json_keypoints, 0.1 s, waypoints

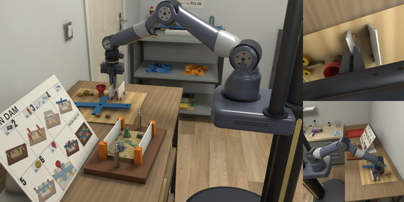R 677 -131 898, 0 0 -100, -100 -6 0, 3. Base. Camera 161 1254 1492, 20 -89 -42, -97 -22 1
{"arm": {"points": [677.2, -131.3, 1018.3, 688.6, -130.2, 898.3, 665.5, -131.6, 898.3]}, "base": [0.0, 0.0, 0.000]}

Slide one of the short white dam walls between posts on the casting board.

{"arm": {"points": [677.5, -131.2, 1060.7, 686.6, -130.2, 940.6, 666.4, -131.5, 940.8]}, "base": [-0.2, 0.0, 0.001]}
